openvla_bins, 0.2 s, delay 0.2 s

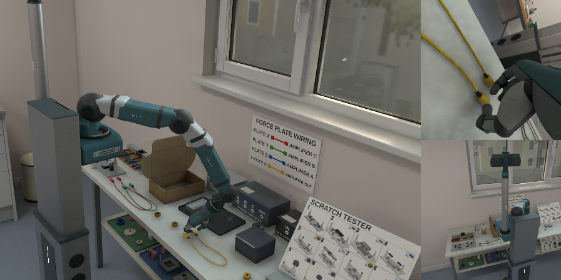R -69 388 1776, -22 70 68, -89 14 -43, 11, tips 17 28 106, 18 66 108, 6 44 74. Base. Camera 1012, 6 -93 -36

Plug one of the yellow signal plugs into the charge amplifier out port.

128 132 129 128 128 128 31 128 128 128 128 128 128 128 128 128 128 128 128
